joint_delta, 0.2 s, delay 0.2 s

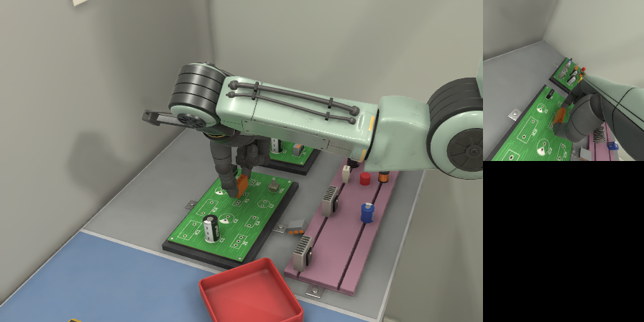R joints -15 21 80 -38 -106 93, 610 10 63, 0 0 -100, 5 -100 0, 20, tips 20 30 148, 20 83 150, 8 54 76, -13 52 67. Torso joints 700. Base. Camera 217 639 603, 43 -71 -56, -87 -48 -7

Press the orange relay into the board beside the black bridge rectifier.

R500500498503504503485t501511498i501489498m500499501r500500500 B500500500
